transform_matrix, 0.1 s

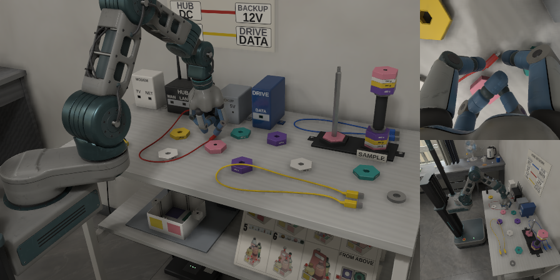R 575 -166 842, 16 0 -99, 3 -100 0, 20, tips 0 -22 157, 37 0 157, 0 16 157, 18 0 124. Base. Camera -444 -808 1442, 75 48 -47, 50 -86 -7
matrix: 0.986 0.034 0.164 0.575 0.034 -0.999 0.003 -0.166 0.164 0.003 -0.986 0.842; gripper: 0.020; thumb: 0.000 -0.022 0.157; index: 0.037 0.000 0.157; middle: 0.000 0.016 0.157; ring: 0.018 0.000 0.124
base: 0.000 0.000 0.000

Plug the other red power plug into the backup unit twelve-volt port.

matrix: 0.986 0.033 0.164 0.574 0.033 -0.999 0.002 -0.165 0.164 0.003 -0.986 0.841; gripper: 0.019; thumb: 0.000 -0.023 0.158
